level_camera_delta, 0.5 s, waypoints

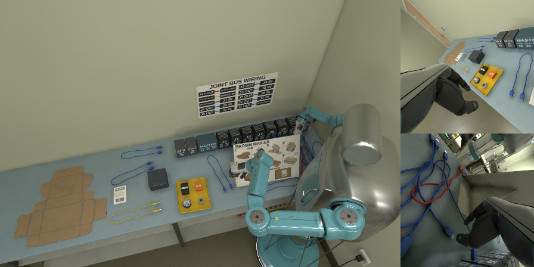R 569 1419 1085, -32 94 12, -35 0 -94, 15, tips 15 26 124, 15 68 126, 6 44 74. L 134 1156 645, 0 100 0, 99 0 -13, 17, tips 15 -25 124, 15 -69 125, 7 -43 74. Base. Camera 1492, -4 78 63, 100 5 0

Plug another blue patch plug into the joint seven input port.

R495557499501499499499t500500500i500500500m500500500 L500500500500500500499t500500500i500500500m500500500 B500500500
